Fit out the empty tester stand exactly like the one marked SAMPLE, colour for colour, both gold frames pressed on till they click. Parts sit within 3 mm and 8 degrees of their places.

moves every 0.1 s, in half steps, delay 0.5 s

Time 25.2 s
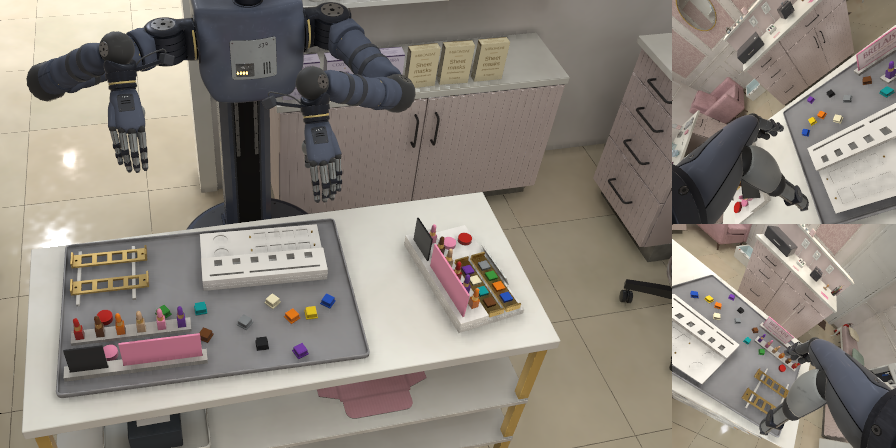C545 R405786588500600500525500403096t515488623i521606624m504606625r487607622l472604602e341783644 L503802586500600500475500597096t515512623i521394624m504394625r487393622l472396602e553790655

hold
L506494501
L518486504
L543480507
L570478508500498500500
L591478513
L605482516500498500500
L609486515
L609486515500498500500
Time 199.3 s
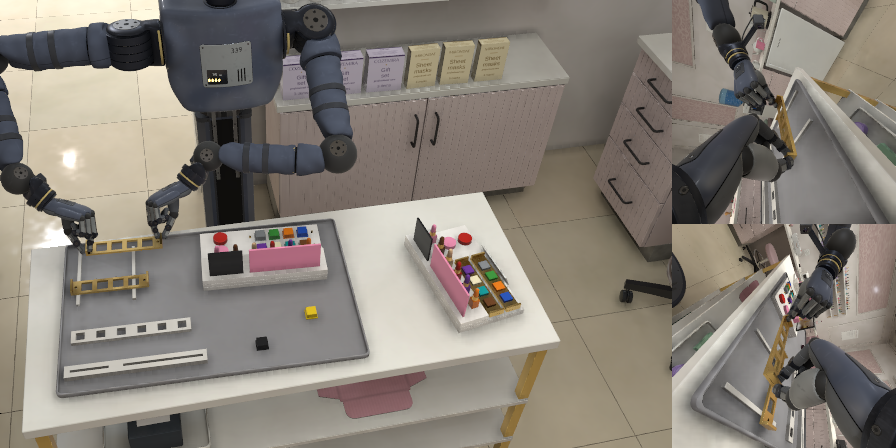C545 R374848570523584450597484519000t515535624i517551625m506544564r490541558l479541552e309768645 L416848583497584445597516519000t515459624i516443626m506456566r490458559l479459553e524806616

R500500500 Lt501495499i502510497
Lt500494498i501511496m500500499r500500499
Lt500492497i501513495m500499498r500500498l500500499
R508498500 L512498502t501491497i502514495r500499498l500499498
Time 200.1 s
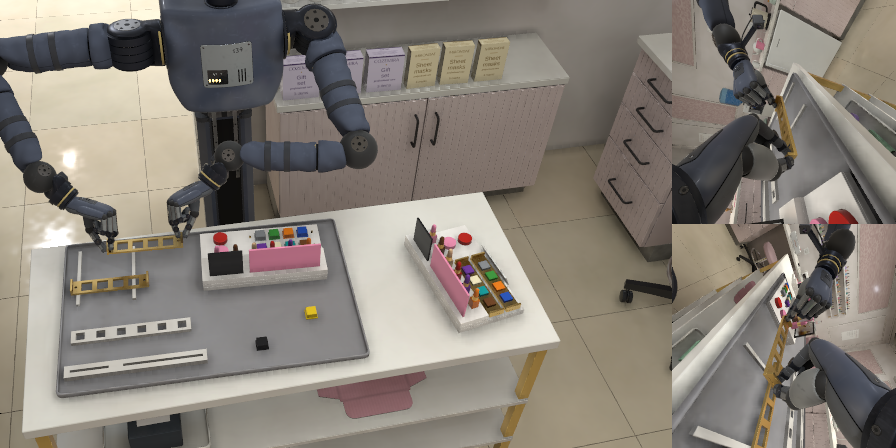C545 R382848571523584450597484518000t514535624i517550625m506545563r490543556l478542551e309768642 L424848584497584446597516518000t515459624i516444626m506456566r490458559l479459553e529805618

R590498511 L592498509e583472544
R566498508500502500500e519498449 L568500508e560480537
R536498505 L538500504e532484521
R518500504 L520500504t501493497i502513495
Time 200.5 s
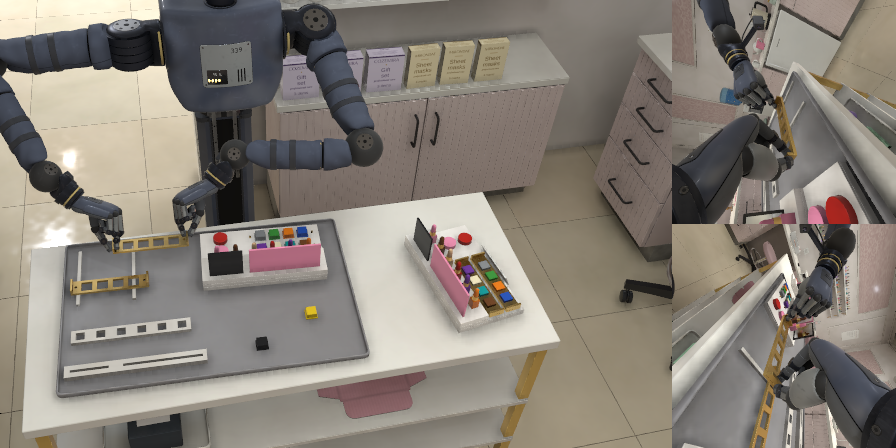C545 R389847572523584450597484518000t514536624i517550625m506545563r490543556l478542551e310767637 L431847585497584446597516518000t515458624i516443626m506455563r490457557l478458551e539803621

R516500503 L518500504t501492497i502514494
R518502504 L520500502
R518500502 L522500501
R518500502 L520500502
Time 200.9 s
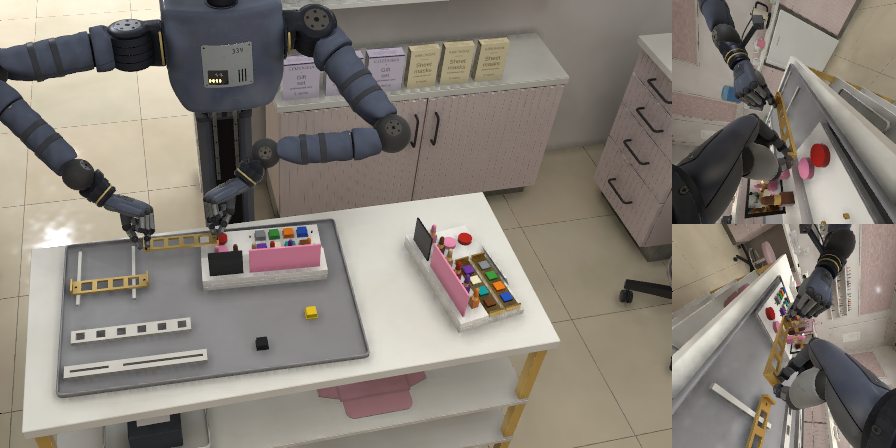C545 R405847574522584450597484517000t514536624i517550625m506545563r490543556l478542551e314767626 L447847587496584446597516518000t515458624i516443626m506455563r490457556l478458551e551798629

R516500501 L518500504
R516498501 L518500504
R518498502 L520500502
R532502505 L534500503
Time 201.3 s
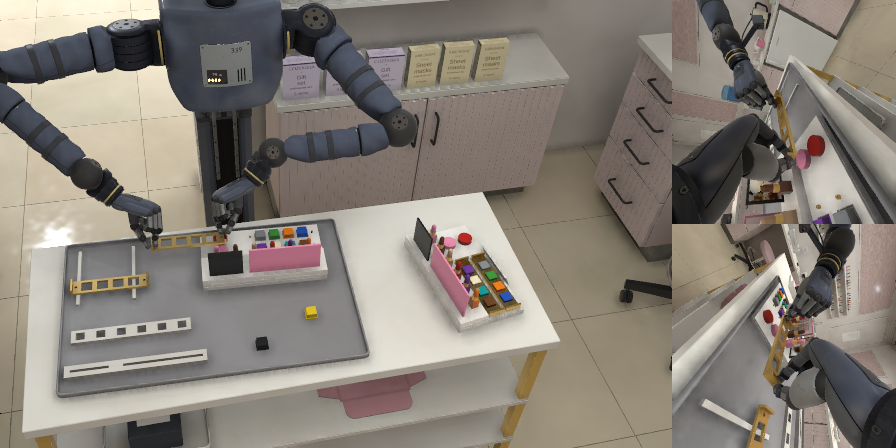C545 R409847574523584450597484517000t514536624i517550625m506545563r490543556l478542551e317764621 L451847587497584446597516518000t515459624i516444626m506455563r490457556l478458551e555797631

R562504509e546492436 L564502507500502500500
R585502512e573490413 L590502509
R595502514e589488408 L600500511
R598500512e598490414 L600500511
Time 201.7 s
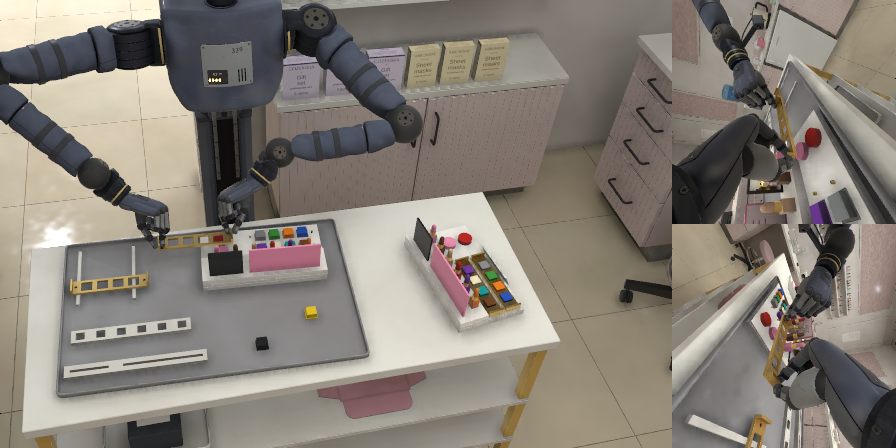C545 R413846575523584450597484517000t514536624i517550625m506545563r490543556l478542551e320761615 L455847588497584446597516518000t515459624i516444626m506455563r490457556l478458551e558795634

R594502511500502500500t502509497i502486494e602494423 L598502510
R592502511e606500434 L596502510
R594504511e610502443 L596506510
R589508513e605506455 L594508509
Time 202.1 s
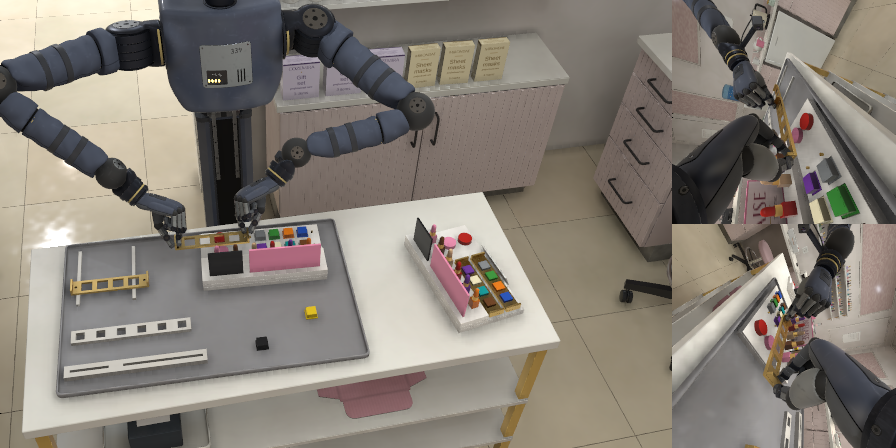C545 R427847576523584450597484517000t514536624i517550625m506545563r490543556l478542551e334758598 L469847589496584445597516517000t515458624i516444626m506455563r490457556l478458551e569787645

R581510511e595510467 L586510508
R562512507e578508478 L564514507
R532518503e550510488 L536518503500500498500
R512518502e517518495 L514518501
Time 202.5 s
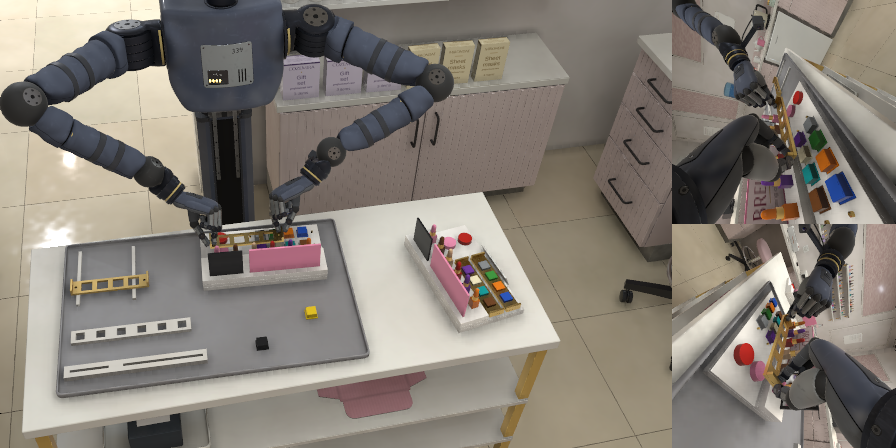C545 R447847579522584450597484517000t515535624i517550625m506545563r490543556l478542551e357758583 L490847591496584445597516517000t515458624i516443626m506455563r490457556l478458551e578776660

L504510501t500493498i502513496
Lt501492497i503514495
hold
Li502514495
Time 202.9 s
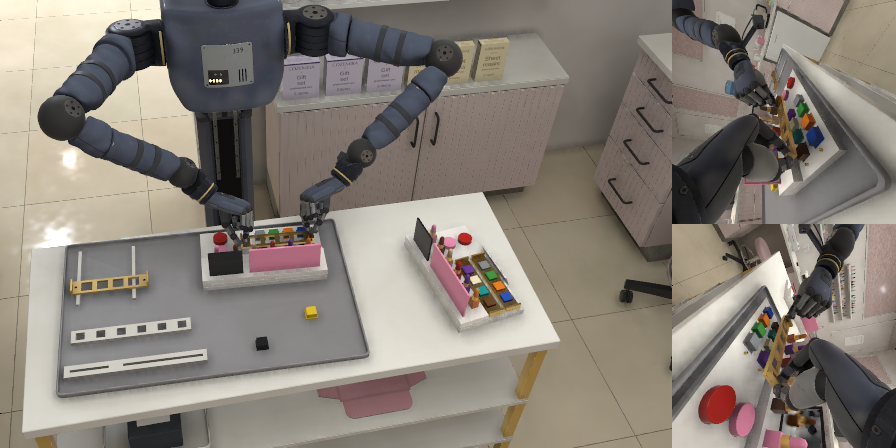C545 R463850581522584450597484517000t515535624i517550625m506545563r490543556l478542551e373759578 L506850593496584445597516517000t515459624i516444625m506455563r490457556l478458551e580768665

R498502498 L502502500
R501506496498500500500 L504506501498500500500
R503508496 L506508501
R502508498 L506508501
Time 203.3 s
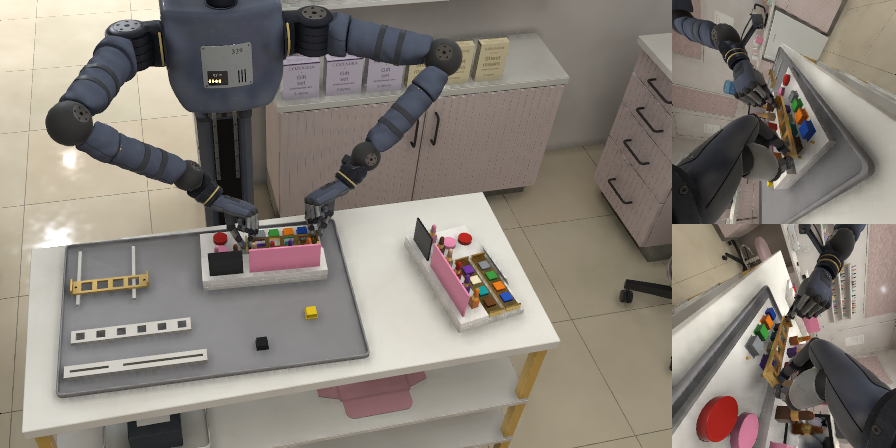C545 R464851581522584450597484517000t515535624i517550625m506545563r490543556l478542551e374761578 L506852593496584445597516517000t515459624i517444626m506455563r490457556l478458551e580768665

R500508500 L504506501
R496506499 L500504498
R495504497 L498504498
R496508497 L500506500
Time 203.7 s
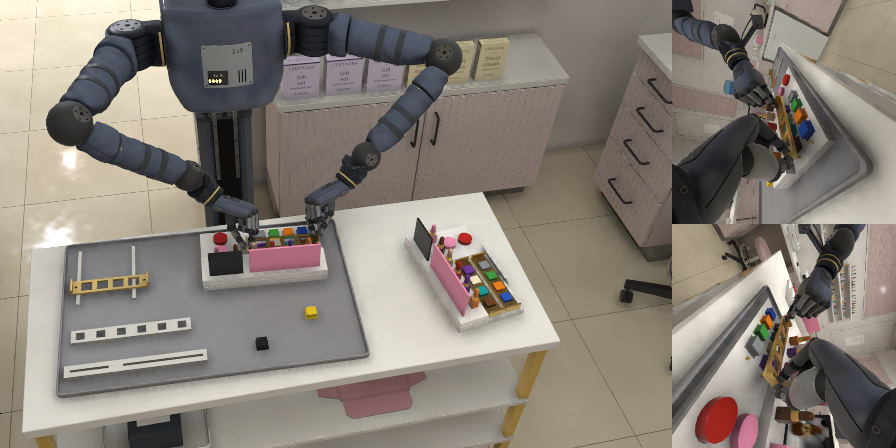C545 R465852581522583450597484517000t515535624i517550625m506545563r490543556l478542551e374762577 L507852593496583445597516517000t515459624i516444626m506455563r490457556l478458551e580769666

R498510500 L502510502
R498512500 L502512500
R496512499 L502510500
L500506500
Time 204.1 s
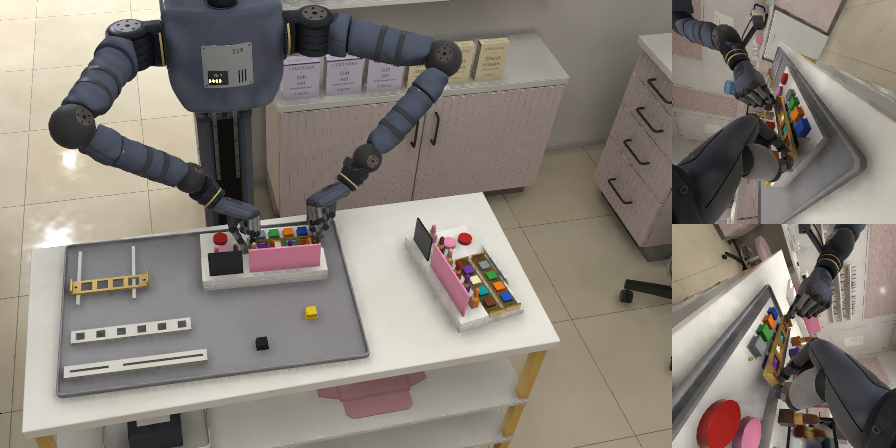C545 R465853581523583449597484517000t515535624i517550625m506545563r490543556l478542551e374763577 L507853593496583445597516517000t515459624i516444626m506455563r490457556l478458551e580770666

hold
hold
hold
R498508498 L502506500
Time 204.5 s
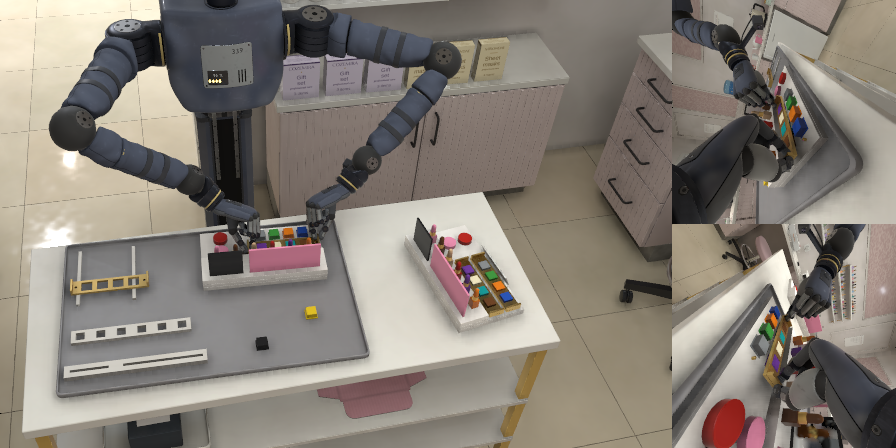C545 R465855581523583449597484517000t515535624i517550625m506545563r490543556l478542551e375765577 L507856593496583445597516517000t515459624i516444626m506455563r490457556l478458551e580772666

R498514500 L502514500
R496520499500500502500 L502520500
R496524499 L502524500
R496524497 Lt501489497i502512496
R496522497t502512497i502489496
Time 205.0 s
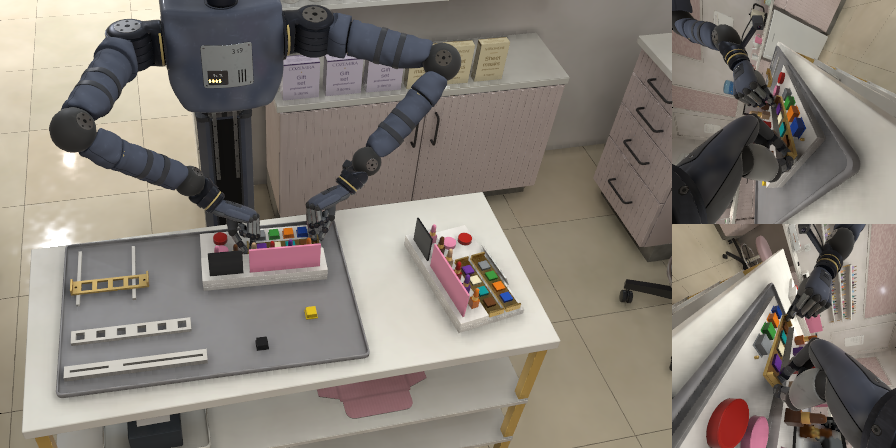C545 R465856581523583449597484517000t515535624i517550625m506545563r490543556l478542551e375766577 L507856593496583445597516517000t515459624i516444626m506455563r490457556l478458551e580772666

R496514497 L502514498
R496506497 L502506498
R498500498 L502500498
R498496498 L500496498
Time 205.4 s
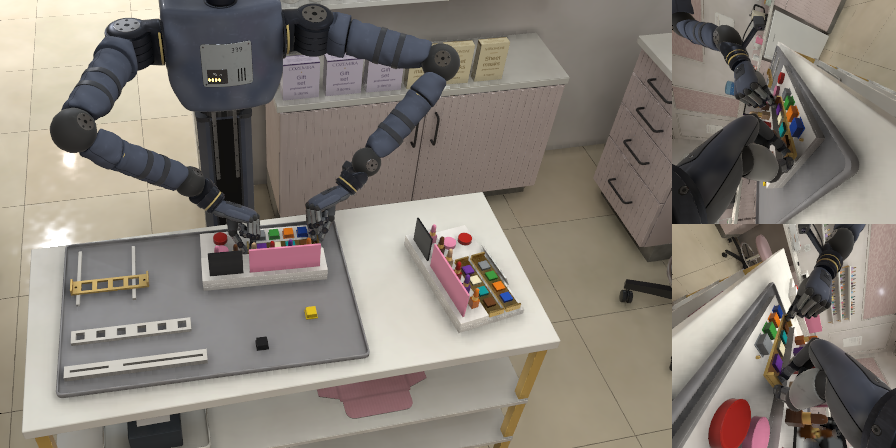C545 R465856581523582448597484517000t514534624i517549625m506545563r490543556l478542551e375767577 L507856593495582443597517516000t515459624i516444626m506455563r490457556l478458551e580774667

R498496498 L500496498
L500496500
hold
hold
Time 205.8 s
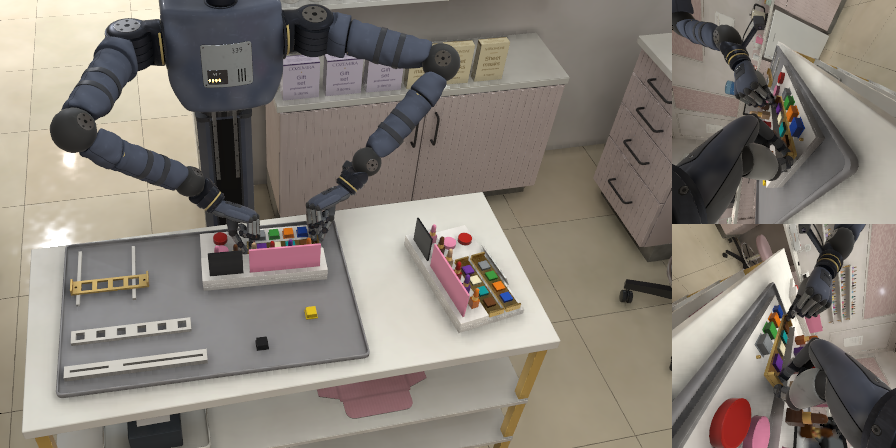C545 R465856581522583449597484517000t514535624i517550625m506545563r490543556l478542551e375766577 L507856593496583444597516517000t515458624i516443626m506455563r490457556l478458551e580773666

Rt501506498i501494498 Lt500495499i501507498
R498500500t499500500i500501500 L500498500t500499500i500500501
Rt500498500i500501500 Lt500501500i500499500
R498498498t500497500i499503501 L500496498t500503499i500498499
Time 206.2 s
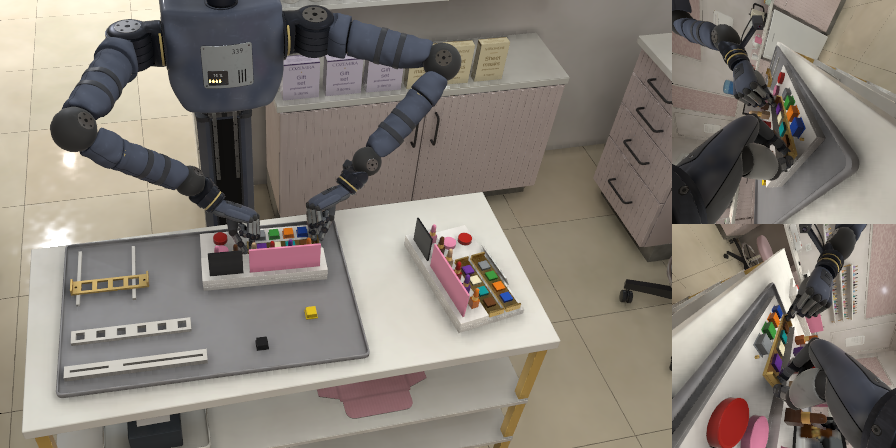C545 R465856581522583449597485517000t515535625i517550625m506545563r490543556l478542551e375765577 L507856593496583445597516517000t515458624i516443626m506455563r490457556l478458551e580772666

R498490498t500497500i499504501 L498490498t500504499i499496499
R498478500t500493500i498513500m500499503r500499502l500499501 L498478500t500509500i499493498m500500502r500501502l500501501
R496462499i498518500m500499506r500496503l501498505 L494460499t500510501i499493499m500503504r500502504l500500503
R488448498t501498500i499511499m500499504r500499505l500499503 L486446497i500497499m500500505l500501504
R468436489502500500500t501502500i500503500m500498504r500499503l501498503e464428515 L463434490m500500504r500503504
R442434482504500501500i500498500m500498504r500500506l501498503e437424528 L437430481i500501500m500500503r500502504l501503504
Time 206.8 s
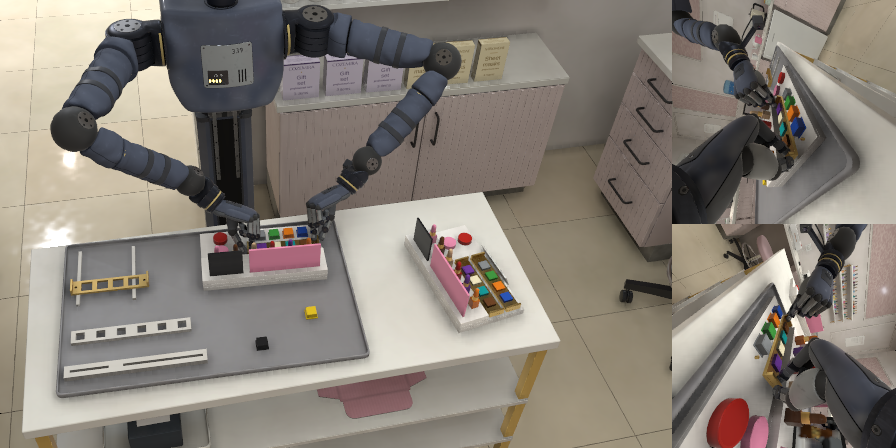C545 R465856580522583449597485517001t515532625i517552626m506545563r490543556l478542551e375764577 L508855593496583445597516517000t515460624i516441627m506455563r490457556l478458551e580771666

R422450473504498501500 L414442474i500501500m500499504l501502503
R407474468506498501500r500500504l500500502 L400462469m500499504r500500502l501501503
R399492465506498501500m500501502l500500501 L395478466500498500500i500501500r500499502
R399504465506498501500l500500501e385520564 L393488465m500500502
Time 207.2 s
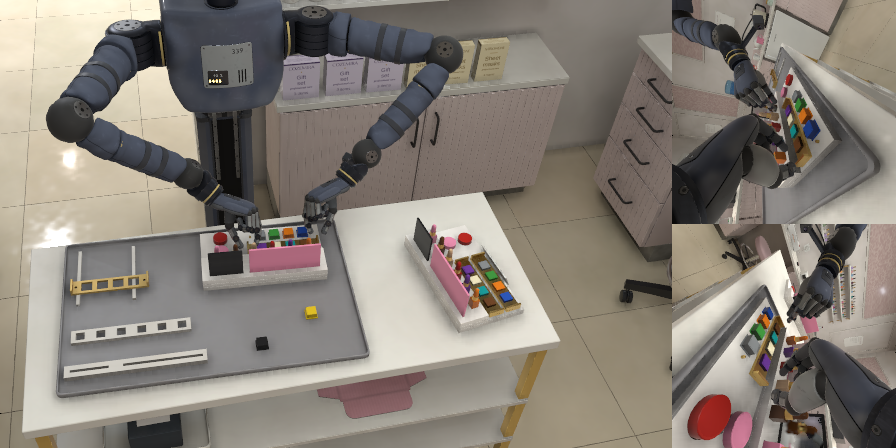C545 R463846580522583449597485517013t515527625i515567626m506544568r490541560l478540555e371753579 L506846592496583444597516517010t515470625i515434625m507456567r490459560l478459555e580764665

R401512465506500501500l500500501e394534568 L393496465l500500501
R405514468506500501500m500501501 L397498466m500500501
R420514473m500501501l500501501 L414498474m499501501r500500501
R439510479 L435500480e450516445
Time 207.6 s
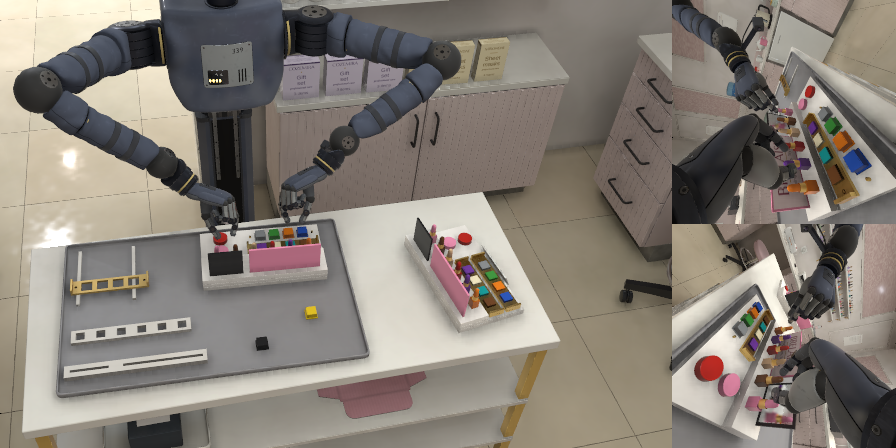C545 R445837574522585452597484517009t515529625i515565626m506542572r490540565l479539558e349746589 L487835587496583445597515517010t515470625i515435625m507456572r490461564l479461558e575769650

R450508484504500503500e461524539 L446500483
R445510480e460536545 L441500481
R424514474504500501500e453552560 L419500475500500500500
R407516468504498501500e454554562 L399502467
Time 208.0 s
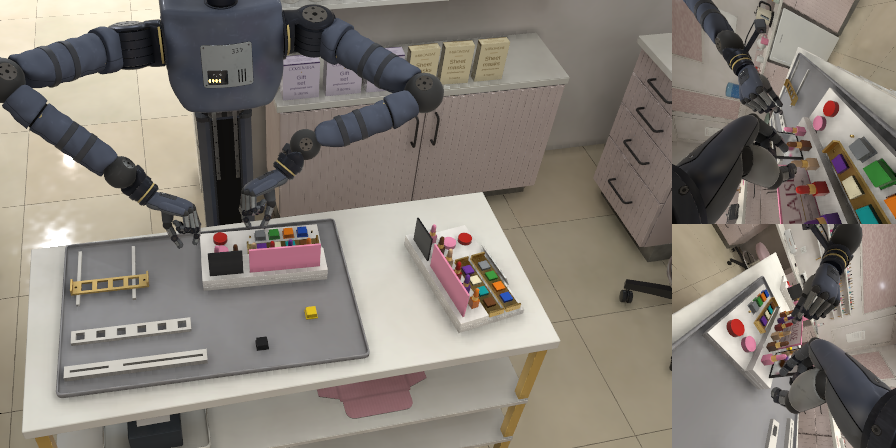C545 R425840567522587456597484517010t515529625i515565626m507543573r490540566l479539559e330753603 L464834579497584445597515518010t515470625i515435625m507456573r490460566l479461560e562777630

R397516464506498501500 L391500465
R397518464506498501500 L392504467
R403516465504500501500 L397510466
R405518466504500501500 L401522467e396520468
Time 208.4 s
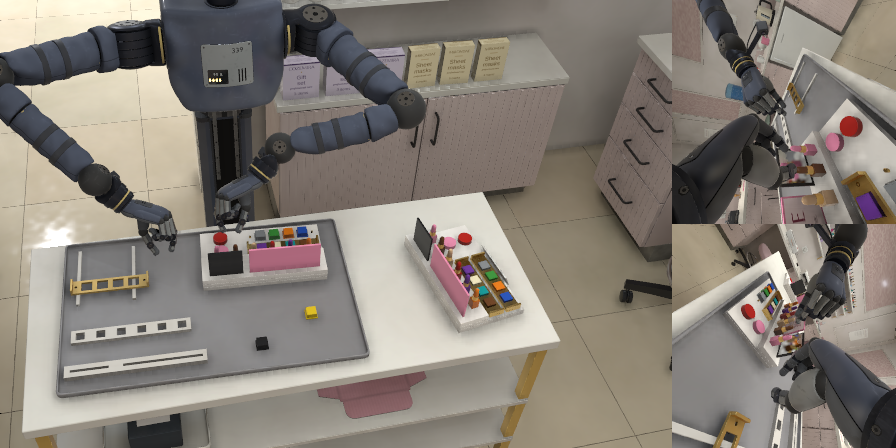C545 R412842563521588457597485518010t515529625i515565626m507543574r490540566l478539560e321761614 L451834575497583445597515518010t515471625i515436625m506457574r490460566l479461560e550780619

R403520467505498503500 L404540470500498502500e400526479
R407522468505498503500e503512496 L415556474e411546494
R418522471e504518493 L441568481e438574514
R437524479504500501500e507516487 L469568490e462584527
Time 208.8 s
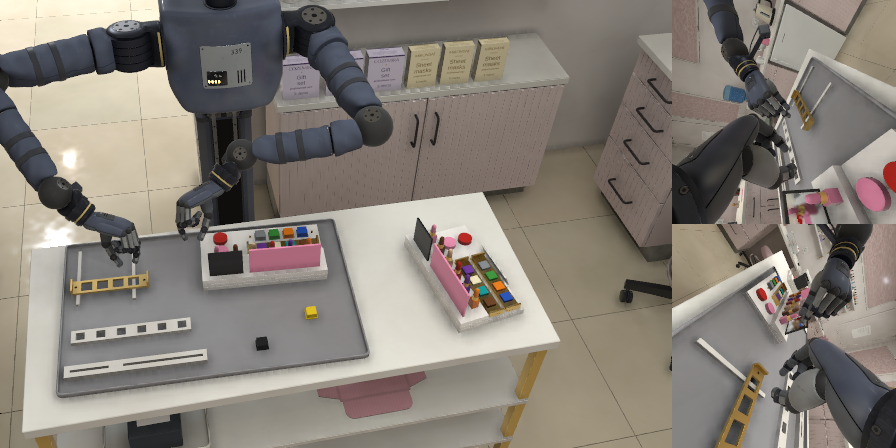C545 R390846556522590461597484518010t515529625i515565626m507543574r490540566l478539560e316767623 L427835568497584445597515518010t515470625i515436625m506457574r490460566l479461560e528783608

R466522487 L491554496e483572531
R489520496 L502536498e495552525
R498512500 L502516500e499526514
L502506500e501510504
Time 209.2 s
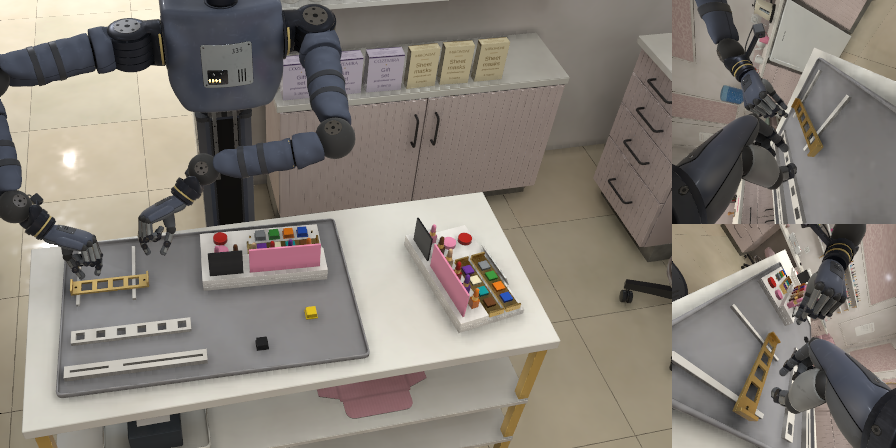C545 R370850549521591464597485519010t515529625i515565626m507543574r490540566l478539560e316769622 L408844562497584446597515519010t515470625i515436625m506457574r490460566l479461560e509793606

L500500500e502502500
hold
hold
hold
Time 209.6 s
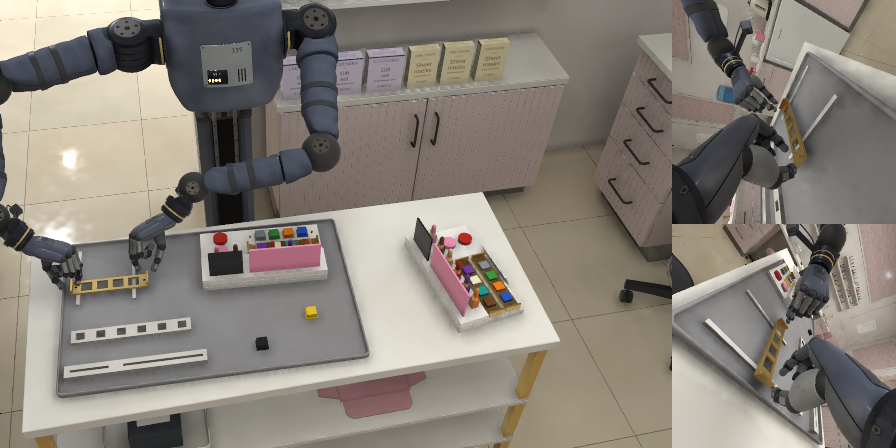C545 R363854547521591466597484519010t515529625i515565626m507543574r490540566l478539560e317771620 L406855561497584446597516519010t515471625i515436625m506457574r490460566l479461560e507804611

R502498500
hold
hold
R500510500t500503500i500497500 L500510500t500497500i500501500e497510505
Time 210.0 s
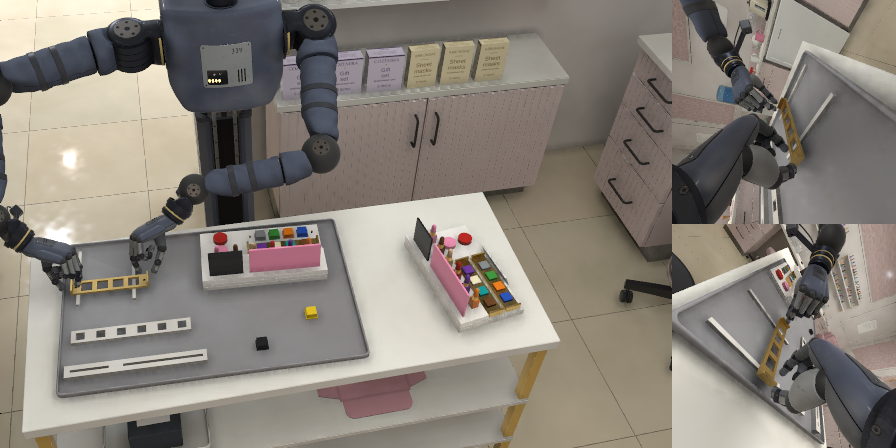C545 R363855547521591466597485518010t515529625i515565626m507543574r490540566l478539560e317771620 L405855561497584445597516519010t515471625i515436625m506457574r490460566l479461560e507804611

R502520500t500506500i501493500 L500520500502502498500t500494500i500505500e496520511
R502520500e503516496 L500520500t500494500e495522513
R500510500t500506500i501493500 L500512500500500500500t500494500i501505500e498518510
R498504502t499505500i500493500 Lt500494500i501505500
R500500502500500500500t500505499i501493499 Lt500495500i501505500
